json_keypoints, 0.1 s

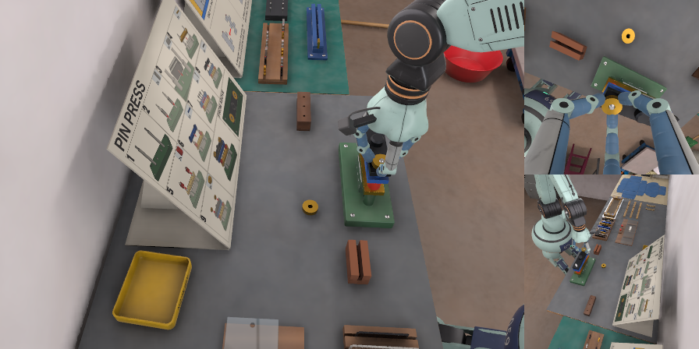R 355 -106 143, 0 0 -100, 28 -96 0, 23, tips 0 -19 145, 18 9 146, -17 11 146. Base. Camera 356 408 689, 25 -58 -78, -92 -39 0
{"arm": {"points": [354.6, -106.3, 262.6, 349.0, -85.2, 142.7, 361.0, -126.9, 142.6], "thumb": [0.0, -19.1, 145.2], "index": [17.6, 9.2, 145.8], "middle": [-16.9, 11.1, 145.7]}, "base": [0.0, 0.0, 0.000]}

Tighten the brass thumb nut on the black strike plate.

{"arm": {"points": [353.8, -105.5, 263.6, 356.8, -91.4, 143.7, 351.7, -119.5, 143.6], "thumb": [0.0, -5.7, 138.7], "index": [-3.3, -0.9, 133.8], "middle": [1.9, -1.9, 134.0]}}
